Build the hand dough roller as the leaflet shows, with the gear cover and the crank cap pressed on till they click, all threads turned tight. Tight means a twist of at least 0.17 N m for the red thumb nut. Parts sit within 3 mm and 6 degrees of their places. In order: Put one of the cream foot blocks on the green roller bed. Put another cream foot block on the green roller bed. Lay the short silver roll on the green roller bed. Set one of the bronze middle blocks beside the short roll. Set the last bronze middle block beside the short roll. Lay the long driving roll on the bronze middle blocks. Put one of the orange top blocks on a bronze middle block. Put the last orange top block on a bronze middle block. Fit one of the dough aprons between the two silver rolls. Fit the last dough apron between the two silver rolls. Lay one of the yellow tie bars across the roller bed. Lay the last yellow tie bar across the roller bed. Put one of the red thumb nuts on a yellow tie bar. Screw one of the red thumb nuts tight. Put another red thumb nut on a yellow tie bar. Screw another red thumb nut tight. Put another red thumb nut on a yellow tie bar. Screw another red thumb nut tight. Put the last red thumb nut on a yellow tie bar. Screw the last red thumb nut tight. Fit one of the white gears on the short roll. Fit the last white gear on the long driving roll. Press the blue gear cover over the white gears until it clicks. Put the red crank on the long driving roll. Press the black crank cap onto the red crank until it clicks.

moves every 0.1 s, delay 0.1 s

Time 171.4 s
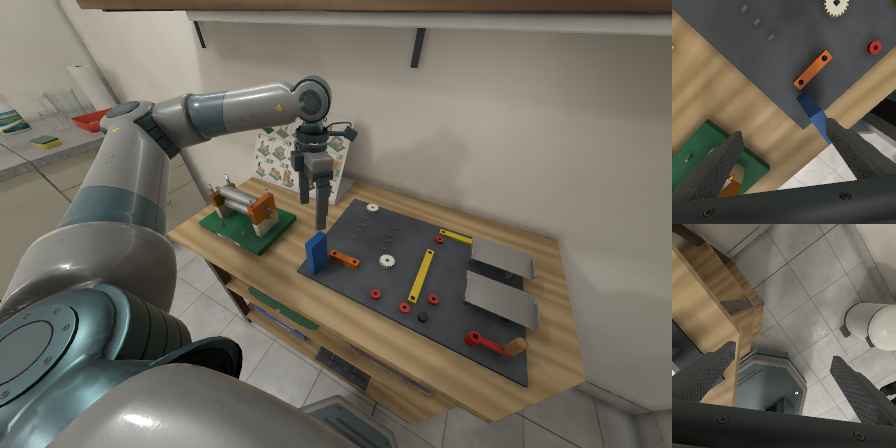C544 R633595250500600500529500404128e650557173 L480602357493599488548493412111e399547359 E529544

L547544474499461507500
L541544478499467506500e544515513
L529539484500477504500e532516509
Re501502502 L516529491500485503500e520512506
L506517495
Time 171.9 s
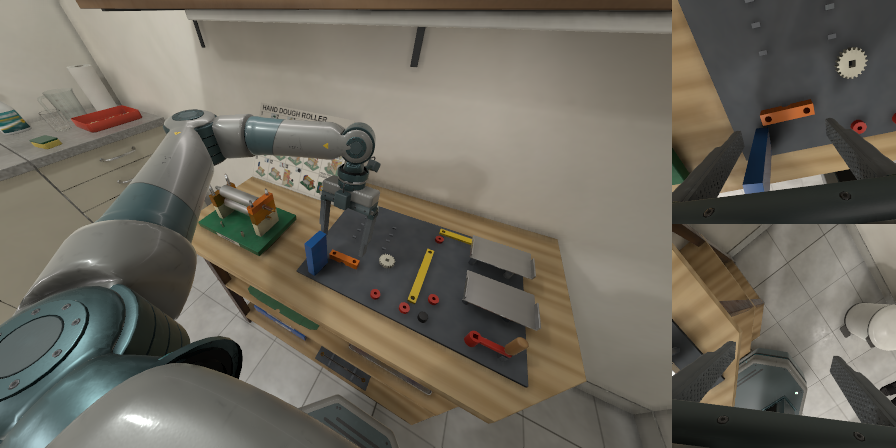C544 R633596250500600500529500404128e650558172 L498620347489598482585500447111e420553366 E529544

hold
hold
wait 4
L498500500
hold
hold
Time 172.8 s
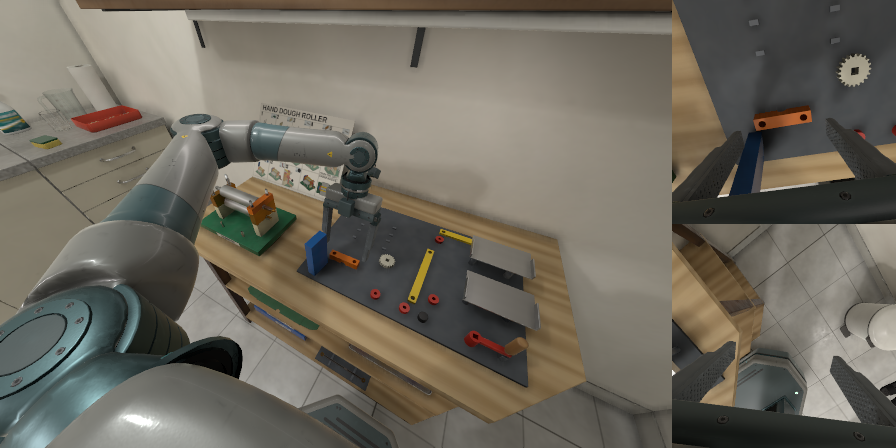C544 R633595250500600500529500404128e650557172 L499623347490598482587500450111e422555366 E529544

L499499500
hold
hold
L499507499500499500500
L498515498500498500500
L498523498
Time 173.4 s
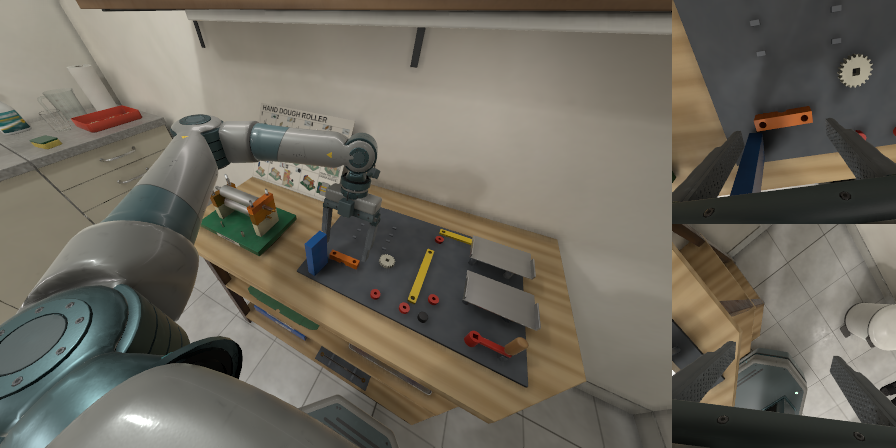C544 R633595250500600500529500404128e650557173 L499624347490598482587500451111e422555366 E529544

L498525499500498499500
L499522499
L499518499
L499510499
hold
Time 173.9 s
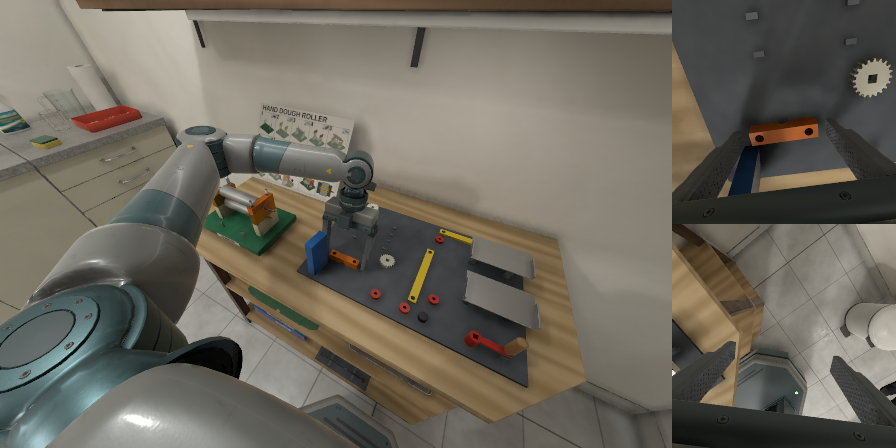C544 R633595250500600500529500404128e650557172 L499634346490598481588500453111e421561366 E529544

hold
hold
L499499500501500500460
L499499500500500500460
L499500500500500500460
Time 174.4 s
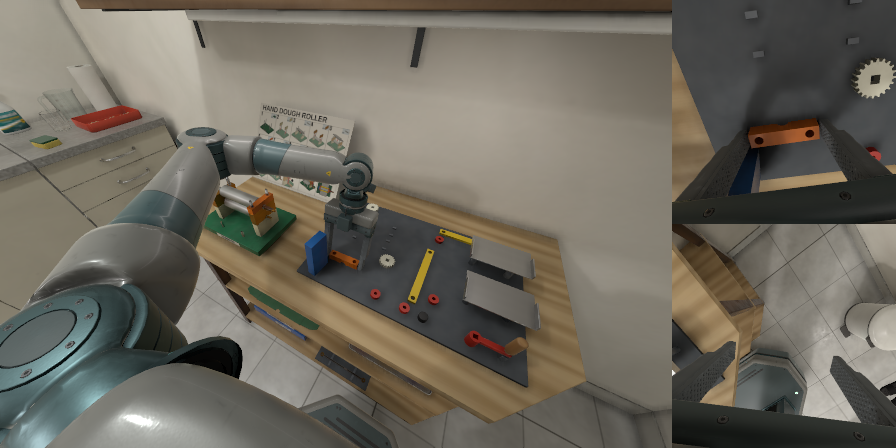C544 R633595250500600500529500404128e650557172 L499635346491598482588500453088e421562366 E529544

L499500500500500500490
L499498500500500500490
L499488500500500500490
L499474500500502500500
L496454502501507499500
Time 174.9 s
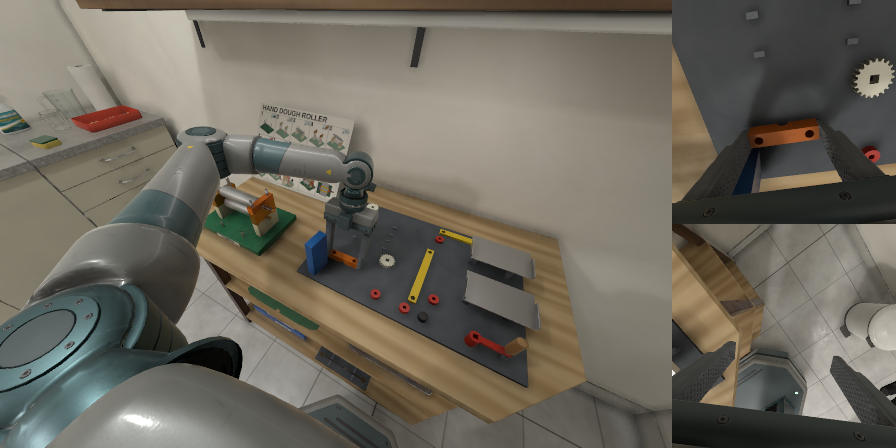C544 R633595250500600500529500404128e650557172 L499633346490598482588500453088e421561366 E529544

L490439505501513499500
L478432513501518498500e482463495
L465434521501523498500
L452445529502526498500
L443456535502529498500
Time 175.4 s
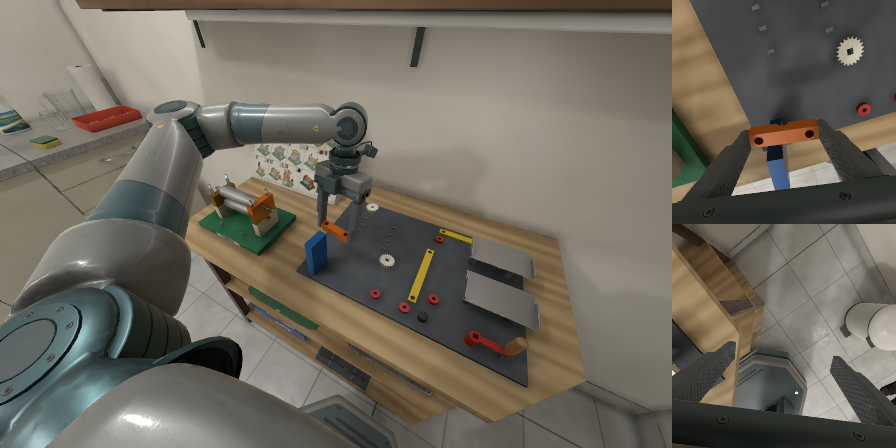C544 R633595250500600500529500404128e650557173 L491607352490598486574498433088e415548364 E529544

L436466539502531499500e450482479
L433473540502533500500e448485476
L430479540502535500500e449492474
L428485539502535501500e452504474
L426490538501535502500e454508473
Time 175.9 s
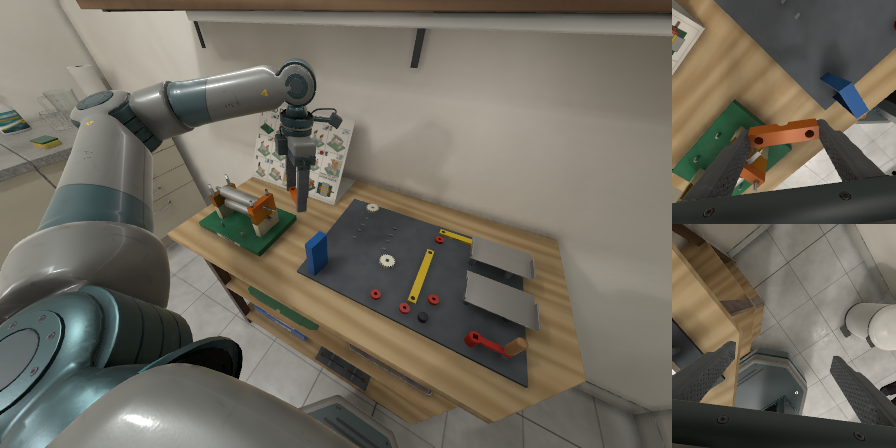C544 R633595250500600500529500404128e650558172 L464594369487599494534499406088e393542355 E529544

L426494538501535502500e457509472
L426497537501534502500e458510470
L425500536502532503500e460512469
L424502535502530504500e465510470
L425503534502528504500
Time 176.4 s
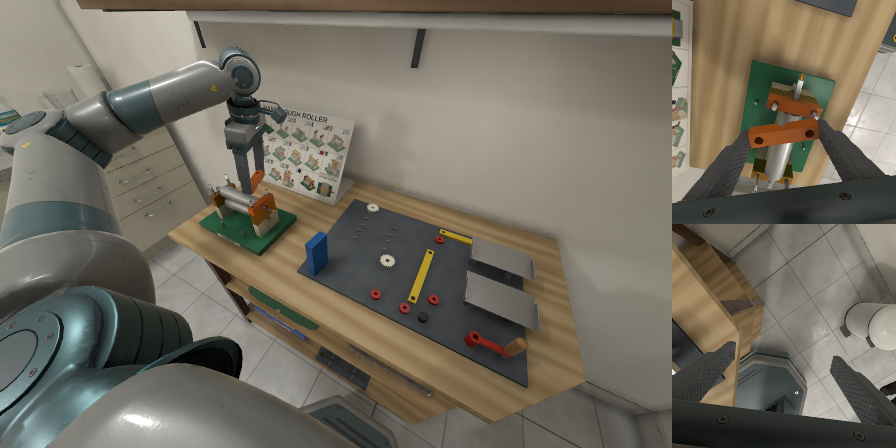C544 R633596250500600500529500404128e651558172 L432593385485599503484501401088e373546342 E529544

L427505532501525504500
L433505530501521503500
L446504524501514503500
L463503516501509502500
L480501508501504502500
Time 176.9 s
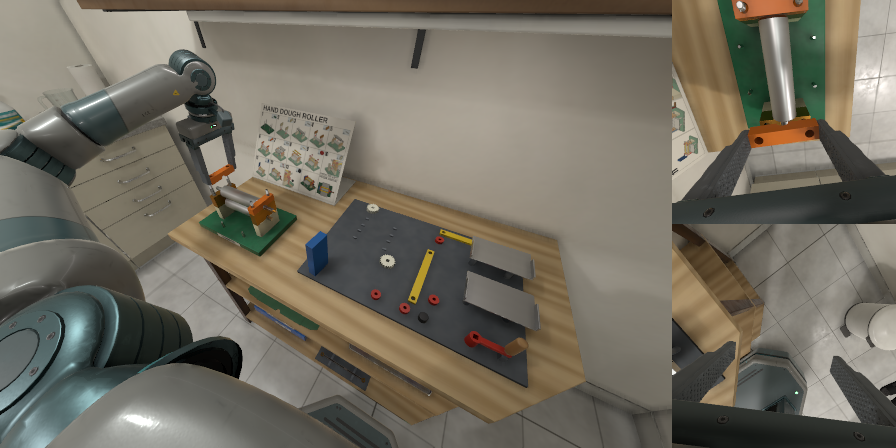C544 R633596250500600500529500404128e651558172 L404595398483598509453500412088e362550331 E529544

L492500503
hold
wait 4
L501499499
hold
hold
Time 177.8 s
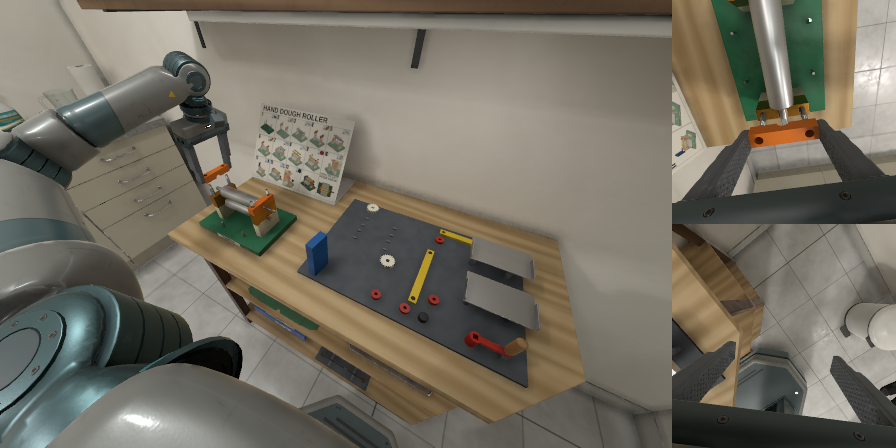C544 R633596251500600500529500404128e651558173 L401595400482598510451500413088e361551329 E529544

hold
L500502498500500499500
L500505498
L500508498
L500509499500500499500
L500510499
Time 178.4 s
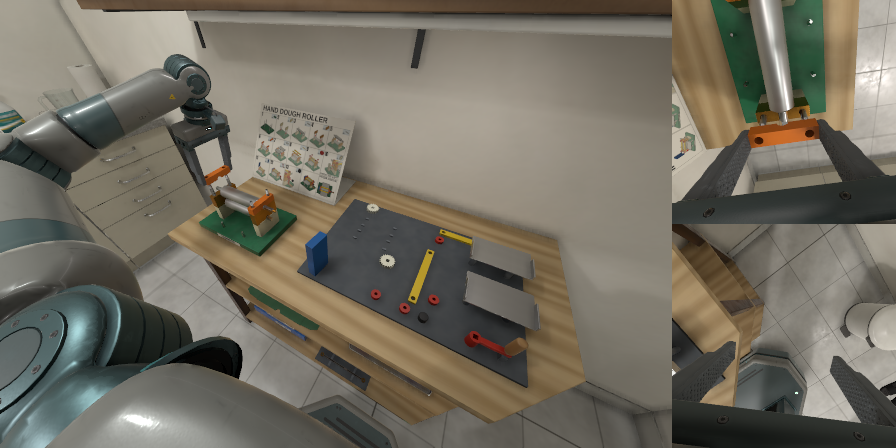C544 R633596250500600500529500404128e651558173 L401597399483598510451500413088e360551329 E529544

L499510499
L500510499
L500510499
L500513499
L500516499
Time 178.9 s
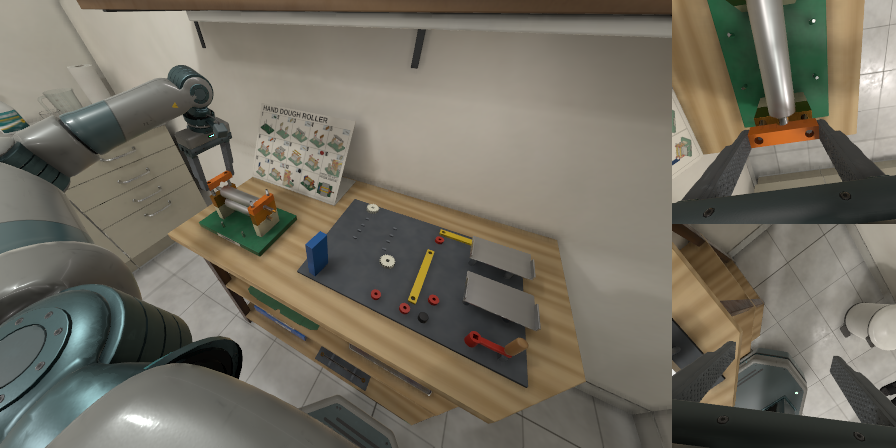C544 R633596250500600500529500404128e651558173 L401602400483598510451500413088e360552328 E529544

L500516499
L500512498
L500507498
hold
hold
